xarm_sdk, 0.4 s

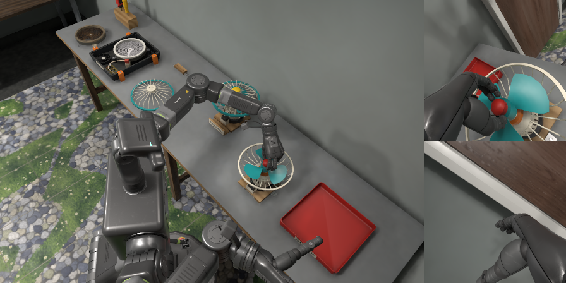R 399 -348 677, 99 3 12, 3 -100 2, 96, tips 15 -12 123, 21 106 124, 4 106 125, -13 107 122, -28 104 102. L 493 219 175, 0 -1 -100, -16 99 -1, 36, tips 16 -21 124, 24 -73 125, 6 -73 125, -10 -40 64, -21 -39 59. Base. Camera 155 -478 1298, 9 59 -80, 99 -13 1
right.set_servo_cartesian([399.4, -348.0, 677.2, 11.2, -82.9, 170.6])
right.set_gripper_position(850)
right.move_thumb(14.9, -12.1, 123.1)
right.move_index(21.1, 105.6, 124.2)
right.move_middle(3.9, 106.3, 125.3)
right.move_ring(-12.5, 106.7, 121.6)
right.move_little(-28.1, 104.4, 102.2)
left.set_servo_cartesian([493.3, 219.0, 174.7, -179.5, -0.1, -170.7])
left.set_gripper_position(323)
left.move_thumb(15.5, -21.2, 124.3)
left.move_index(23.9, -72.5, 125.2)
left.move_middle(6.3, -72.8, 125.4)
left.move_ring(-9.7, -39.8, 64.4)
left.move_little(-21.5, -39.3, 59.0)
base.move(0.0, 0.0, 0.0)

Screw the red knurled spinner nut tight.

right.set_servo_cartesian([398.7, -347.6, 677.5, 11.6, -82.8, 170.2])
right.move_thumb(14.9, -12.0, 123.1)
left.set_servo_cartesian([492.7, 219.6, 174.4, -179.7, -0.2, -141.4])
left.move_thumb(15.5, -21.1, 124.3)
left.move_index(23.8, -71.9, 125.2)
left.move_middle(6.3, -72.2, 125.3)
left.move_ring(-9.8, -39.9, 65.8)
left.move_little(-21.3, -39.2, 59.5)
base.move(0.0, 0.1, 0.0)
